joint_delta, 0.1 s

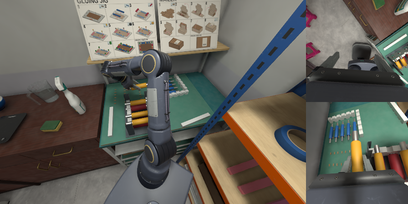R joints 26 24 19 87 -62 96 143, 395 -481 169, -38 -54 -75, -71 69 -14, 33. L joints -27 25 0 49 -19 114 20, 458 145 392, 0 0 -100, 0 -100 0, 110. Torso joints 477. Base. Head -58 49. Camera 14 -67 638, 35 -56 -75, -85 -53 0

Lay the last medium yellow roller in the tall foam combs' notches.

R478447516559567527524489 L500500500500500499500500 B500500500 E501499
